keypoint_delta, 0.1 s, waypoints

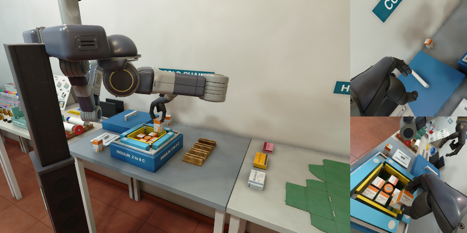R -89 400 993, 0 100 0, -87 0 50, 33, tips 15 23 124, 23 71 126, 6 71 125, -10 42 56, -22 42 51. L -346 337 1262, 0 100 0, -74 0 -68, 48, tips 15 -15 124, 23 -78 125, 6 -78 125, -10 -40 66, -21 -39 60. Base. Camera 589, 0 36 93, 100 0 0

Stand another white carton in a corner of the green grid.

R499513501489499508514499494t501511498i499494499m500495499r500499501l501500500 L500500500497500497503500504t500501500i500500500m501500500r500500500l501500500 B500500500
